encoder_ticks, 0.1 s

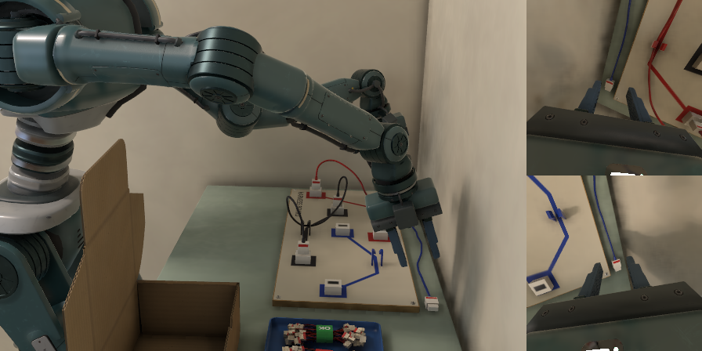R joints 92 15 -126 60 -79 42 -46, 643 -119 863, 33 12 -94, 94 -1 33, 43. L joints 52 -9 39 61 153 85 -114, 635 325 867, 31 1 -95, -95 -6 -31, 46. Torso joints 425. Base. Camera 492 -1166 1335, -10 95 -31, 99 10 0
3090,2220,617,2725,1154,2524,1526,43,2640,1945,2487,2745,3785,3016,748,46,425,0,0,2048

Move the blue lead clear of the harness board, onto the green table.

3087,2178,605,2677,1143,2576,1546,43,2654,1944,2515,2710,3766,2989,716,46,425,0,0,2048
